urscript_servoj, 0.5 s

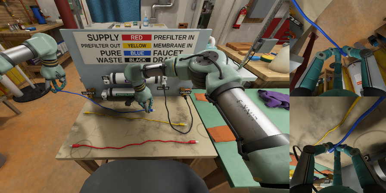R joints 102 -1 -116 72 135 -102 93, 540 -17 57, 1 -28 -96, 99 11 -2, 6, tips 0 -22 145, 4 1 146, -6 2 147. L joints 105 45 -105 62 124 -117 45, 594 479 157, 1 28 -96, -99 14 3, 6, tips 0 22 146, 5 -1 146, -6 -2 147. Torso joints 284. Base. Head 0 41. Camera 110 2 527, 75 0 -66, 0 -100 0
servoj([1.7826, -0.0147, -2.0236, 1.2514, 2.3611, -1.7763, 1.6144]) # right
rq_move(244) # right
set_thumb([0.000, -0.022, 0.145]) # right
set_index([0.004, 0.001, 0.146]) # right
set_middle([-0.006, 0.002, 0.147]) # right
servoj([1.8334, 0.7876, -1.8258, 1.0739, 2.1665, -2.0386, 0.7896]) # left
rq_move(244) # left
set_thumb([0.000, 0.022, 0.146]) # left
set_index([0.005, -0.001, 0.146]) # left
set_middle([-0.006, -0.002, 0.147]) # left
set_torso([0.284])
set_base([0.000, 0.000, 0.0000])
set_head([-0.0013, 0.7198])

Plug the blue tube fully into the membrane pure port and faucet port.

servoj([1.7915, -0.0130, -2.0231, 1.2586, 2.3729, -1.7821, 1.6197]) # right
rq_move(229) # right
set_thumb([0.000, -0.010, 0.140]) # right
set_index([-0.016, -0.009, 0.132]) # right
set_middle([0.016, -0.009, 0.132]) # right
rq_move(230) # left
set_thumb([0.000, 0.010, 0.140]) # left
set_index([-0.015, 0.008, 0.133]) # left
set_middle([0.016, 0.009, 0.132]) # left
set_base([0.000, 0.000, 0.0001])
set_head([-0.0002, 0.7197])
